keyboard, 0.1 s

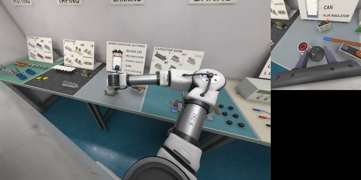R -134 404 520, -16 64 75, 98 -1 21, 50. Base. Camera 535, 0 67 74, 100 0 0

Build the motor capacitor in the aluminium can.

> a3 w2 x15
